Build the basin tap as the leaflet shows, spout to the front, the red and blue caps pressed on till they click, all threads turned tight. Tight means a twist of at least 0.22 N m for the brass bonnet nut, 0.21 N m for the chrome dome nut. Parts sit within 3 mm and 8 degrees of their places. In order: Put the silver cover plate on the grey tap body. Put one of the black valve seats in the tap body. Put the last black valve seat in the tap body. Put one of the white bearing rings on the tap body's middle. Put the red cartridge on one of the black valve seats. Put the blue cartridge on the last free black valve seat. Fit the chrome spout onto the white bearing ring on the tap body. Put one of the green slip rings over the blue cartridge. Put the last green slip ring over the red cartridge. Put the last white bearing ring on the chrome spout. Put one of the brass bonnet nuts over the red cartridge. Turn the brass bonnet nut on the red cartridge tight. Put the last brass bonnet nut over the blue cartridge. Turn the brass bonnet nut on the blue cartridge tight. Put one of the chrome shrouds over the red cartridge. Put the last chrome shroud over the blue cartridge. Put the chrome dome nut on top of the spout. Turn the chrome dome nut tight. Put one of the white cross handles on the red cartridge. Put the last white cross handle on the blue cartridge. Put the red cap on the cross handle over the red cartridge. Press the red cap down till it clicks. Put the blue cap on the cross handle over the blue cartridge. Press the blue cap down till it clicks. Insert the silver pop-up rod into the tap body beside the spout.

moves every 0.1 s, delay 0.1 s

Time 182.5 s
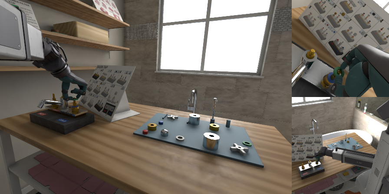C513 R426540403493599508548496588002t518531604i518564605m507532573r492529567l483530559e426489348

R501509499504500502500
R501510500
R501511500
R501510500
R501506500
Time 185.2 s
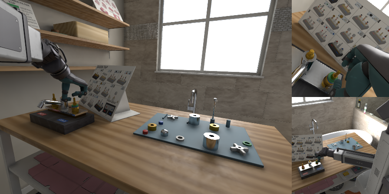C513 R427538402492599512548494588017t517523604i517573605m507536586r491531578l482532570e428489346

R549497491499497499500
R551499490499497499500
R552500490499497499500
R552501490499497499500
R552501490499497499500
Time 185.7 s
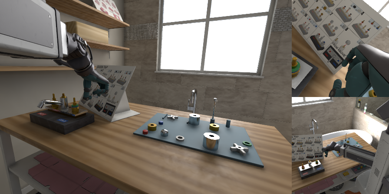C513 R453536397492599509543495590017t517523604i517573605m507536586r491531578l482532570e449486340

R551501490499498499500
R551503490499498499500
R551504490499497499500
R552505491499497499500
R552506490499498499500
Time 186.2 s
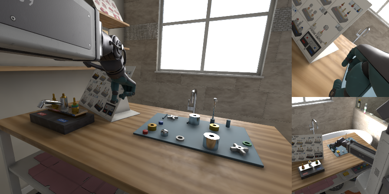C513 R483537390493599507537496593017t517523604i517573605m507536586r491531578l482532570e477487334

R551507490499498499500
R551508490499497499500
R551508490499497498500
R551508490499497498500
R551508490499497499500
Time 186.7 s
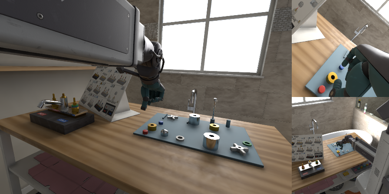C513 R510541384494600505532497595017t517523604i517573605m507536586r491531578l482532570e500490331

R551508490499498499500
R551508490499498499500
R551508490499497499500
R550508490499497498500
R550508490499497498500
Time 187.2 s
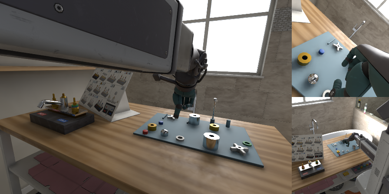C513 R538546378495600503526498596017t517523604i517573605m507536586r491531578l482532570e524494328

R550509491499498499500
R550510491499498499500
R550510490499497499500
R550510490499497499500
R550510490499497498500
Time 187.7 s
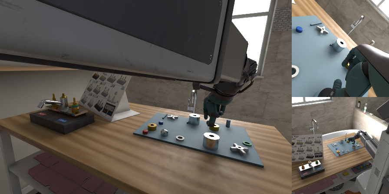C513 R562550372496600502521499598017t517523604i517573605m507536586r491531578l482532570e544497326

R549510490499497498500
R549509490499498499500
R545512491499498499500
R535518493499498499500
R522516496
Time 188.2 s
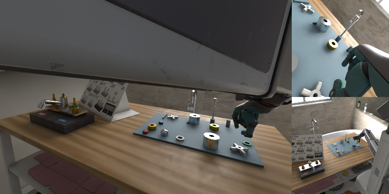C513 R588556366498600500516500599017t517523604i517573605m507536586r491531578l482532570e569502323

R509508498
R502502500
hold
hold
hold
hold
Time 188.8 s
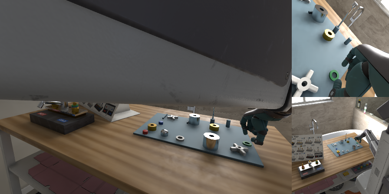C513 R594561365498600500515501599017t517523604i517573605m507536586r491531578l482532570e574506323

R499500500
hold
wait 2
R500507501
R500514501
R501515501
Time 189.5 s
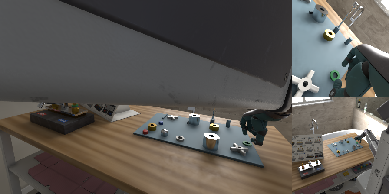C513 R594562365498600500515501599017t517523604i517573605m507536586r491531578l482532570e574507323

R500511500
R500508500
R500505500
hold
R500503500
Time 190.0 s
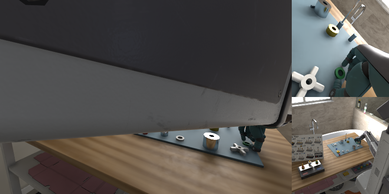C513 R594567365498600500515500599017t517523604i517573605m507536586r491531578l482532570e574511323

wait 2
R501502500
Rt501502499i500499501
Rt501505500i500496501
hold
R500502500i500496501
Rt500502500i500495500
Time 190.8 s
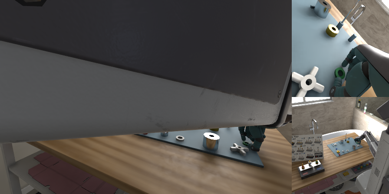C513 R594567365498600500515500599012t517527604i517572605m507536586r491531578l482532570e574511323

Rt500502500i501495500
Rt500502500
Rt500502500i501495500
hold
Rt500502500i500495500
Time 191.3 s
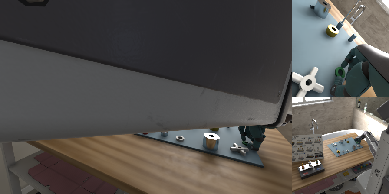C513 R594567365498600500516500599008t517530604i518569605m507536586r491531578l482532570e574511323

hold
hold
Rt500499499i500497499
Rt501501498i501495498m500498496r500499496l501499497
R501502499l502499496
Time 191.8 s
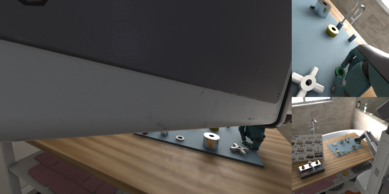C513 R594567365498600500515500599007t517530604i517568605m507536586r491531578l482532570e574511323

R501500499t500503499m500498496r500499496
R501498500m500498496r500499496l501499496
R500496501m500498496r500499496l501499496
R500495501t500503499i500497499m500499496r500499496l501500496
R500493500t500503499i500497499m500499496r500499496l501500497
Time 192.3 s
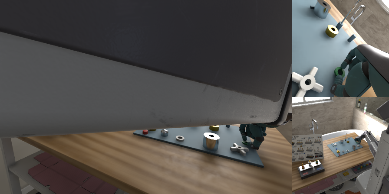C513 R594566365498600500515500599003t518531603i518565604m507533579r491530572l483530563e574510323

R500492500m500499496r500499496l501500498
Ri500496499m500500497r500499496l500500498
Ri501496499m500500497
R501500500t501504499r500500497
Ri501496498
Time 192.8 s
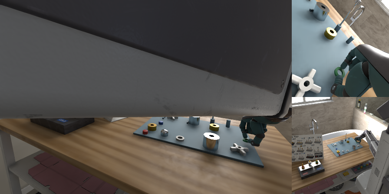C513 R594563365498600500515501599002t518531604i518565605m507532574r492528568l483531559e574508323

hold
hold
R487490504500499500500
R472481508500498500500
R462477510500497500500
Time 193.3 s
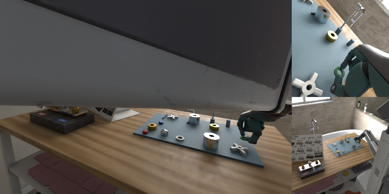C513 R590560366498600500514500599002t518531604i518565605m507532573r492528567l483531559e572507324

R456477511500496500500
R454476512501496500500
R454476513501497501500
R453477513500497501500
R454476512500496501500
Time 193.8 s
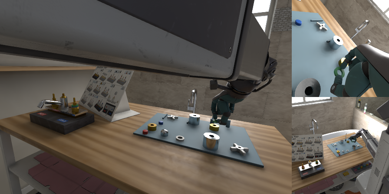C513 R563546374499600500508500600002t518531604i518565605m507532573r492528567l483531559e547493329

R454476512501496501500
R454477512501497501500
R453479512500497501500
R453481513500496501500
R452485513500496501500
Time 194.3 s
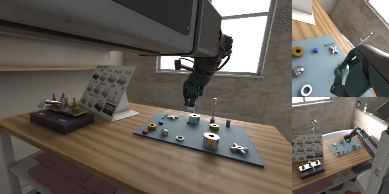C513 R537534381498600500501500600002t518531604i518565605m507532573r492528567l483531559e526483333

R450489513501496501500
R449494513501497502500
R449498513500497502500
R450500514500496501500
R449500514501496501500
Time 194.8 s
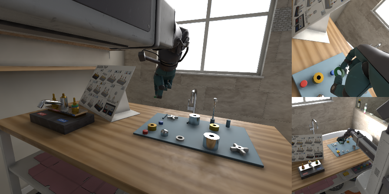C513 R509531389497600501494499600002t518531604i518565605m507532573r492528567l483531559e504481338

R450500513501497501500
R450500513501497501500
R449499514501496501500
R449499513500496501500
R449499513500497501500
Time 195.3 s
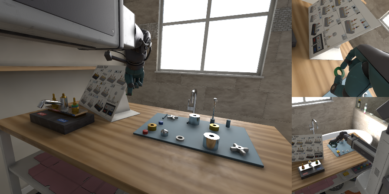C513 R481530396497600501488499599002t518531604i518565605m507532573r492528567l483531559e483481344

R450500513501497501500t499504498r500501498
R450500513501496501500
R450500513500496502500
R450500514500496502500
R450501514501497501500
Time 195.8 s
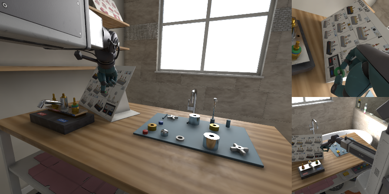C513 R452530404496600501482498598002t518532604i518565605m507532573r492529566l483531558e462481352

R449501513501497501500
R450502513500496501500
R450502513500496501500
R449502513501497501500
R449502513501497501500
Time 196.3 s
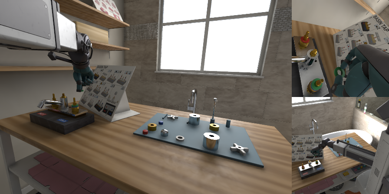C513 R424532412495600501476497597002t518532604i518565605m507532573r492529566l483531558e440482360

R450502513500496502500
R450501514500496502500
R451502513501497501500
R458505511501497501500
R469507509
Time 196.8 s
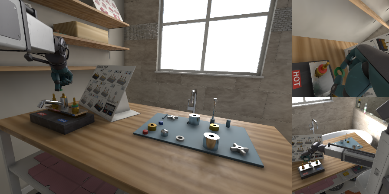C513 R399533419494600502470497595002t518532604i518565605m507532573r492529566l483531558e422483367

R483505505500499501500
hold
hold
hold
hold
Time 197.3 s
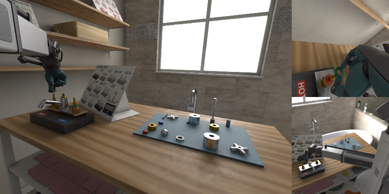C513 R392535421494600502469496595002t518532604i518565605m507532573r492529566l483531558e415485370

hold
hold
R503500500
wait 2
R501499501
hold
R501501500499500501500
R501505500498500502500
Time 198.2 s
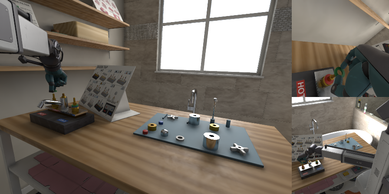C513 R393535421493600501469497595002t518532604i518565605m507532573r492529566l483531558e416485370

R501508500
R501509500499500501500
R501510500
R501510500
R501510500
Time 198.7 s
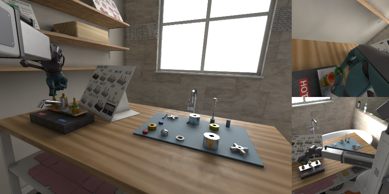C513 R392540420491600499469498595002t518532604i518565605m507532573r492529566l483531558e416488371

R501510500
R501510500
R501510501
R501508501
hold
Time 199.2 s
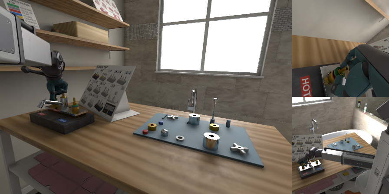C513 R392545421491600499469498595002t517531604i518565604m507532573r492529566l483531558e416493371

hold
hold
Rt500502499i500498499
Rt500499500i500499500r500500501
Ri500501500r500500501
Rt500499500r500500499
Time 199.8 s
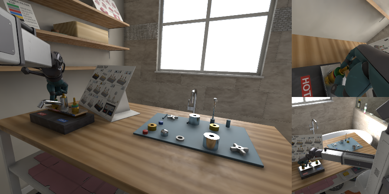C513 R392546421491600499469498595003t517531604i518565604m507532573r492529567l483531559e416494371

Rt500498500i500503500m500500502r500500501l500500502
Rt500494500i499506501m500502508r500500504
Rt500493502i499507501m500503509r500500506l500501508
Rt500495500m499503509r500500505
Rm499502506r499501503l500501503
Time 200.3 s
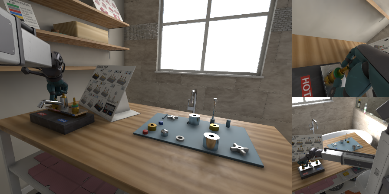C513 R392546421491600499469498595015t517524605i517572605m507535582r492529573l483531565e416494371

Rr499501503l500501502
R502499500m500501502l500501502
Rr500501503
R501498500r500501502l500501502
R501497500l500500502
R501490500l500500503
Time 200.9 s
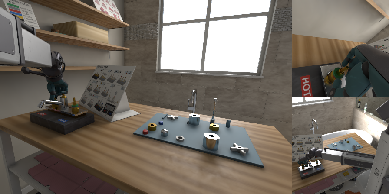C513 R392546420491600499469498595016t517523604i517573605m506536586r491531577l482532568e416494371

R502478500l500500502
R510471498t499498501i499502500
R525474493500503501500
R539482488500505501500l500500501
R548492485499507501500
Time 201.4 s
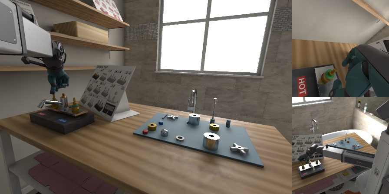C513 R397535419491600500471497596019t517522605i517574605m506536586r491531578l482532570e420485369

R552497484499508501500
R552500484500508501500
R553500484500508500500
R553500484499507500500
R552500484499507501500
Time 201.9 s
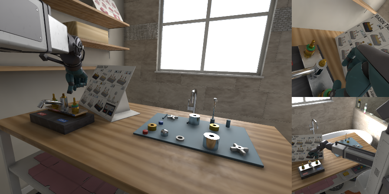C513 R427533409489599501486498599019t516521605i517575605m506536586r491531578l482532570e444483355

R552501484499507501500
R552501483499507500500
R552501483499507500500
R552500484499508500500
R552500484499508500500
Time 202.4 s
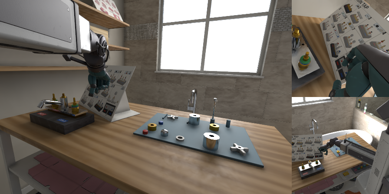C513 R454533399487599501499499600019t516521605i517575605m506536586r491531578l482532570e464483344

R552501484500507500500
R552501484500507500500
R552500483499507500500
R552500483499507501500
R552501484500507501500
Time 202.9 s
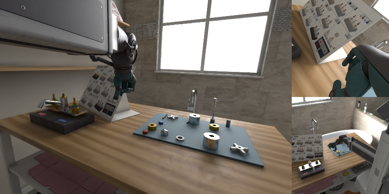C513 R482533389486599503513499599019t516521605i517575605m506536586r491531578l482532570e484483335

R552501484500507500500
R552501483499508500500
R552501483499508500500
R552501484499507500500
R552501484500507500500
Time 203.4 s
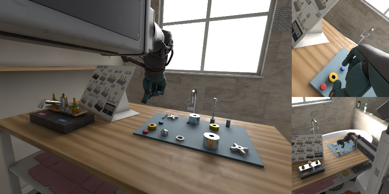C513 R510534379485599505527500596019t516521605i517575605m506536586r491531578l482532570e503484327

R550508484500508501500
R546519485499509501500
R537531489499509500500
R525542493500508500500
R514547496500507500500
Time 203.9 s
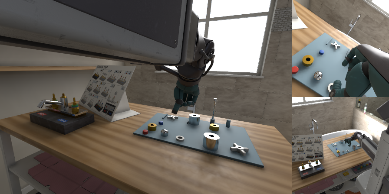C513 R533544371483598507541500591019t516521605i517575605m506536586r491531578l482532570e518494321

R508545498500505500500
R504533499500503500500
R501515499
R500503500
hold
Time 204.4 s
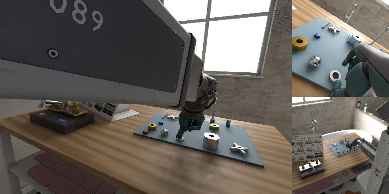C513 R536560370483598508547501588019t516521605i517575605m506536586r491531578l482532570e519506321

hold
R501500500
R501502500
R501508500
R501515501
R501515501
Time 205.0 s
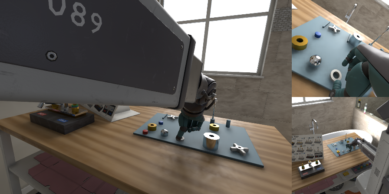C513 R536563370483598508547500588019t516521605i517575605m506536586r491531578l482532570e519508321

R500511500
R500507500
R501505500
R501503500
hold
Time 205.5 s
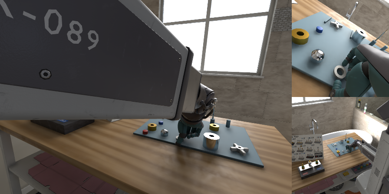C513 R536567370483598508547500588019t517521605i517575605m506536586r491531578l482532570e519511321

hold
Rt500499500
R501502501t500501500i500498500
Rt501505499i501495500
hold
R500501500i500495500
Rt500503500i500495500
Ri500495500
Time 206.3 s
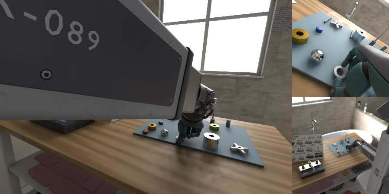C513 R536567370484598508547500588012t518526604i517571605m506536586r491531578l482532570e519511321

Rt500502500i501495500
Rt500502500i501495499
Rt500500499i500498499r500500499
Rt500502498i500496498m500498496r500499496l501500497
Ri500497498l502499496
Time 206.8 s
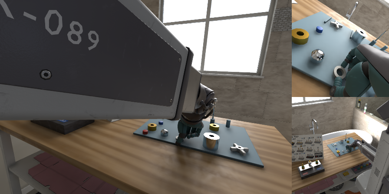C513 R536567370483598508547500588010t517527604i518568605m506536585r491531577l482532569e519511321

R501497500t501504499i501496499m500498496r500499496
R500492501t500504499m500498496r500499496l501499496
R492487504500499500500t500502499m500499496r500499496l501499496
R482483508500498500500t499502499i500498499m500499496r500499496l501500497
R469481512500496500500m500500498r500500496
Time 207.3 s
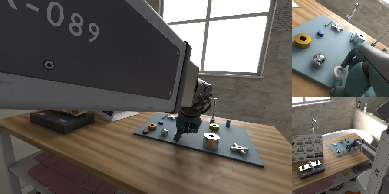C513 R532562372483598508546500589008t518528604i518567605m506533579r492529572l483530563e516507322

R460481516500495500500l500501501
R455480518500495500500r500500498
R454480518500495501500
R455481517500495501500t500502499i500496499
R455482516500495501500m500500499r500500498l501500500
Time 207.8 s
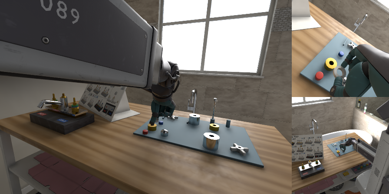C513 R510552380483598506538501592008t517528604i518568605m506533578r492530570l483531563e502499328

R454481515500494500500t500503499i501495499m500500498r500500497l501500499
R453482514500494500500t500504499i501495498m500500497r500500496
R453484512501495501500m500500497l501500498
R453484512501495501500r500500496
R453484512500495501500t500505498m500500498
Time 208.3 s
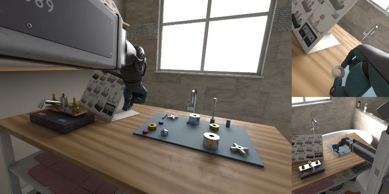C513 R484542388484599505529500596007t518528604i518566605m506533574r492529568l483531560e483491334

R453485512500495501500
R453485513500494501500
R453485514500494501500
R453486515500495501500
R453488516500495501500
